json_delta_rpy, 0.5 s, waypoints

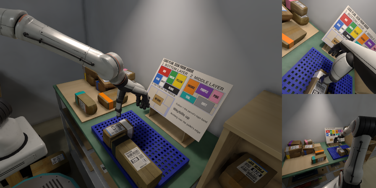R 534 -306 161, -1 0 -100, 100 -9 -1, 114, tips 21 -1 177, 30 134 178, 5 134 178, -18 135 173, -39 136 151. Base. Camera 67 -735 625, 68 53 -51, 65 -76 8

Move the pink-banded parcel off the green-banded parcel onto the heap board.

{"arm": {"position": {"x": 126.8, "y": 143.2, "z": 12.6}, "rotation": {"roll": -0.1, "pitch": -0.3, "yaw": 4.1}, "grip": 0.83, "thumb": {"thumb_x": 0.1, "thumb_y": 0.1, "thumb_z": 0.0}, "index": {"index_x": 0.0, "index_y": 0.2, "index_z": 0.0}, "middle": {"middle_x": 0.0, "middle_y": 0.2, "middle_z": 0.0}, "ring": {"ring_x": 0.1, "ring_y": -0.3, "ring_z": -0.1}, "little": {"little_x": -0.1, "little_y": 0.0, "little_z": 0.2}}, "base": {"forward": -0.2, "left": -0.2, "turn_left": 0.0}}
